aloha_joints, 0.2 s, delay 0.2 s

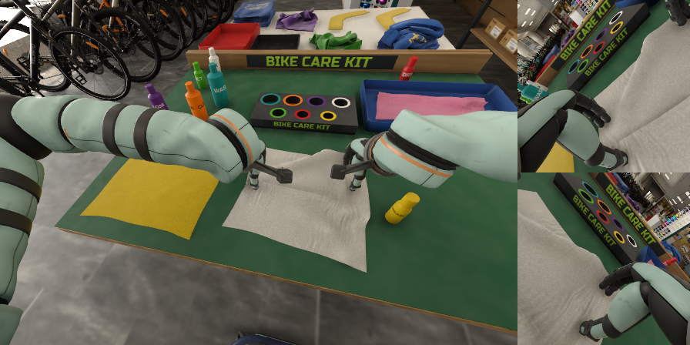R joints 117 61 -90 122 -145 85 -114, 552 -86 12, 0 0 -100, 100 8 0, 51, tips 13 7 104, 18 72 105, 3 70 105. L joints 105 63 -76 129 90 -105 129, 526 108 12, 0 0 -100, -100 -6 0, 43, tips 11 -5 104, 17 -59 104, 4 -61 104. Torso joints 82. Base. Camera 267 21 360, 58 20 -79, 21 -97 -8
[1.839, 1.095, -1.330, 2.244, 1.568, -1.832, 2.243, 0.53, 0.011, -0.005, 0.104, 0.017, -0.059, 0.104, 0.004, -0.061, 0.104, 2.042, 1.067, -1.571, 2.127, -2.537, 1.489, -1.992, 0.64, 0.013, 0.007, 0.104, 0.018, 0.072, 0.105, 0.003, 0.070, 0.105, 0.082, 0.000, 0.000, 0.000]

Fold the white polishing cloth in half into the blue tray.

[1.830, 1.079, -1.331, 2.192, 1.551, -1.824, 2.227, 0.49, 0.013, -0.011, 0.104, 0.017, -0.063, 0.105, 0.004, -0.064, 0.105, 2.021, 1.051, -1.565, 2.027, -2.496, 1.413, -2.069, 0.68, 0.013, 0.009, 0.104, 0.018, 0.076, 0.105, 0.004, 0.078, 0.106, 0.081, 0.000, 0.000, 0.000]
